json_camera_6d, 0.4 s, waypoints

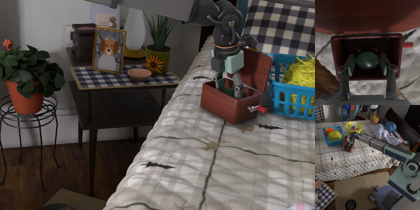R 201 -33 1235, 14 82 56, 62 37 -69, 58. Base. Camera 1208, 8 -91 -41
{"arm": {"position": [0.201, -0.033, 1.235], "rotation": [0.770, -0.442, 0.461, 0.623, 0.365, -0.691], "gripper": 0.058}, "base": [0.000, 0.000, 0.000]}

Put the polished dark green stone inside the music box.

{"arm": {"position": [0.200, -0.029, 1.237], "rotation": [0.770, -0.442, 0.461, 0.623, 0.365, -0.691], "gripper": 0.070}, "base": [0.000, 0.000, 0.000]}
